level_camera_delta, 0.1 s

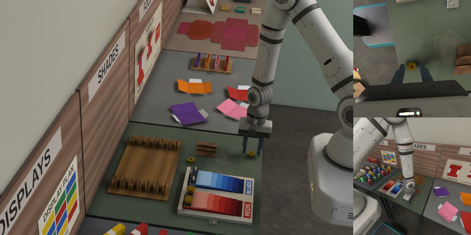R 322 1042 1552, 0 100 -1, -98 0 18, 40. Base. Camera 1067, 3 51 86, 100 -5 0

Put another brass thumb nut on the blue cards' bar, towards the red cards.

R500509500500500500500 B500500500
